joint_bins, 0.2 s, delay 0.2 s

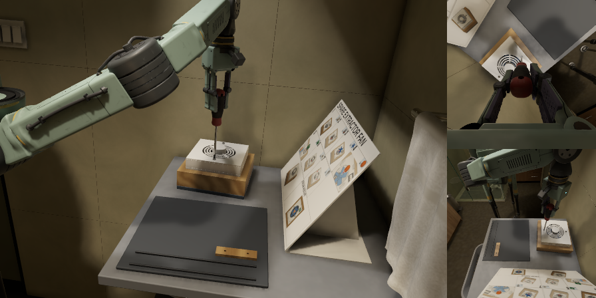R joints 29 118 -76 81 -63 106 126, 718 156 264, 0 0 -100, -92 -39 0, 31. Torso joints 580. Base. Camera 496 -749 522, 24 89 -39, 97 -23 7

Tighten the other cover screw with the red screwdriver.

128 128 128 128 128 128 128 42 128 128 128 128
